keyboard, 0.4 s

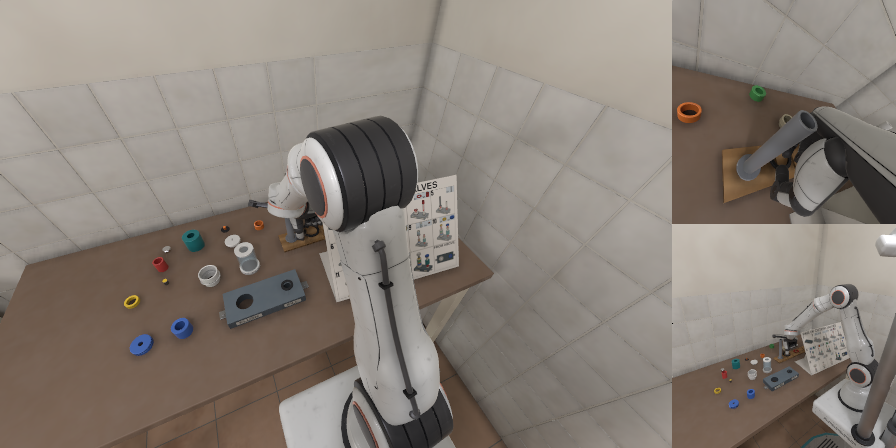R -102 693 645, 1 100 0, 29 0 96, 5, tips 25 48 154, 25 86 157, 9 62 105, -14 57 94, -30 56 85. Base. Camera 737, 0 71 70, 100 0 0

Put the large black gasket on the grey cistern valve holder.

> f9 j1 x1
